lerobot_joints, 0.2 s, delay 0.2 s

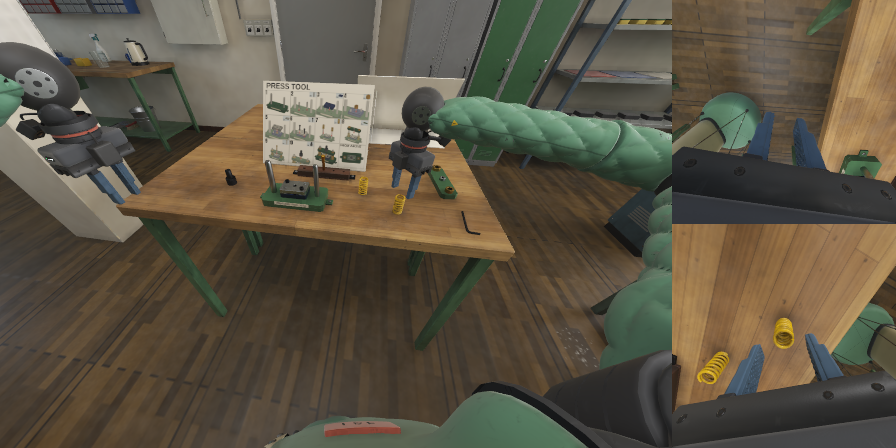R joints 91 66 -84 124 -86 95 132, 622 -319 949, 0 0 -100, -96 -28 0, 53. L joints 107 67 -93 122 102 -97 -65, 623 339 1031, 0 0 -100, 86 -50 0, 26. Torso joints 549. Camera 141 -17 1313, 71 -16 -69, -21 -98 0
{"right_j1.pos": 91.2, "right_j2.pos": 66.3, "right_j3.pos": -83.7, "right_j4.pos": 124.4, "right_j5.pos": -85.6, "right_j6.pos": 95.5, "right_j7.pos": 131.9, "right_grip.pos": 48, "left_j1.pos": 107.2, "left_j2.pos": 67.0, "left_j3.pos": -92.6, "left_j4.pos": 121.9, "left_j5.pos": 102.4, "left_j6.pos": -97.4, "left_j7.pos": -64.6, "left_grip.pos": 23, "t1.pos": 549.0}

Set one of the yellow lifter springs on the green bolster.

{"right_j1.pos": 88.6, "right_j2.pos": 66.5, "right_j3.pos": -84.7, "right_j4.pos": 124.8, "right_j5.pos": -88.5, "right_j6.pos": 93.2, "right_j7.pos": 131.8, "right_grip.pos": 48, "left_j1.pos": 107.2, "left_j2.pos": 67.0, "left_j3.pos": -92.6, "left_j4.pos": 121.9, "left_j5.pos": 102.4, "left_j6.pos": -97.4, "left_j7.pos": -64.6, "left_grip.pos": 23, "t1.pos": 549.0}
